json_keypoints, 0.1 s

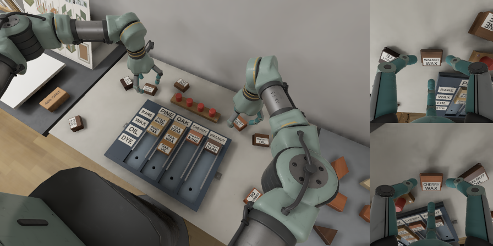R 639 -109 49, 0 0 -100, -72 -69 0, 67, tips 0 -41 147, 36 21 146, -36 21 147. L 564 278 58, 0 0 -100, 68 -73 0, 67, tips 0 42 146, 36 -21 146, -36 -21 146. Base. Camera 253 -149 655, 37 28 -88, 58 -81 -2
{"right": {"points": [639.5, -109.0, 169.1, 670.5, -79.3, 49.0, 607.8, -139.1, 49.3], "thumb": [0.0, -41.0, 146.6], "index": [35.9, 20.9, 146.5], "middle": [-35.9, 20.7, 146.7]}, "left": {"points": [564.2, 278.3, 178.1, 594.2, 246.1, 58.3, 534.7, 309.5, 57.9], "thumb": [0.0, 41.5, 146.5], "index": [35.9, -20.5, 146.3], "middle": [-36.1, -20.6, 146.4]}, "base": [0.0, 0.0, 0.000]}

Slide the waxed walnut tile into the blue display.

{"right": {"points": [639.3, -109.5, 147.6, 670.4, -80.0, 27.4, 607.2, -139.6, 27.9], "thumb": [0.0, -41.6, 146.6], "index": [35.6, 20.9, 146.5], "middle": [-35.4, 20.8, 146.7]}, "left": {"points": [564.4, 278.3, 178.0, 594.5, 246.0, 58.2, 534.8, 309.6, 57.8], "thumb": [0.0, 42.0, 146.5], "index": [35.7, -21.1, 146.2], "middle": [-35.8, -20.4, 146.4]}}
